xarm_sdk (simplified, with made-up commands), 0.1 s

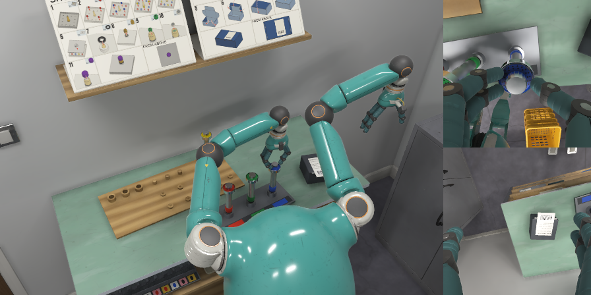R 341 -490 405, 0 0 -100, 0 100 0, 126, tips 0 -75 146, 12 74 147, -12 74 147. L 458 -140 195, 1 -1 -100, 6 -100 1, 31, tips 0 25 146, 12 -24 147, -12 -23 147. Base. Camera -671 374 1376, 72 -19 -67, -26 -96 -1
right.set_servo_cartesian([341.1, -490.4, 405.2, -179.9, 0.2, 180.0])
right.set_gripper_position(850)
right.move_thumb(0.0, -74.9, 145.6)
right.move_index(11.5, 73.6, 146.7)
right.move_middle(-11.5, 73.6, 146.7)
left.set_servo_cartesian([458.0, -140.2, 195.0, 179.4, -0.4, 3.4])
left.set_gripper_position(210)
left.move_thumb(0.0, 24.7, 145.6)
left.move_index(11.5, -23.8, 147.0)
left.move_middle(-11.5, -23.3, 146.7)
base.move(0.0, 0.0, 0.0)

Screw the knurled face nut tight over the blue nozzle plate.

left.set_servo_cartesian([459.0, -140.1, 195.0, 179.5, 0.1, 29.9])
left.set_gripper_position(215)
left.move_thumb(0.0, 25.0, 145.6)
left.move_index(11.5, -23.9, 147.0)
left.move_middle(-11.5, -23.8, 146.7)
